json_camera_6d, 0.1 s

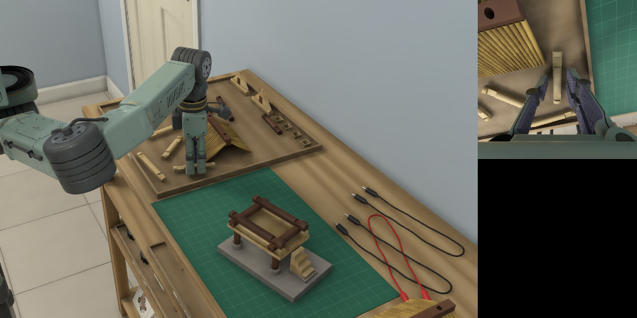R -104 8 1328, -1 83 56, 21 55 -81, 32. Base. Camera 779, 1 -83 -56
{"arm": {"position": [-0.104, 0.008, 1.328], "rotation": [0.978, -0.104, 0.180, 0.208, 0.551, -0.808], "gripper": 0.032}, "base": [0.000, 0.000, 0.000]}

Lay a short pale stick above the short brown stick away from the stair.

{"arm": {"position": [-0.104, 0.008, 1.328], "rotation": [0.978, -0.105, 0.180, 0.208, 0.551, -0.808], "gripper": 0.000}, "base": [0.000, 0.000, 0.000]}
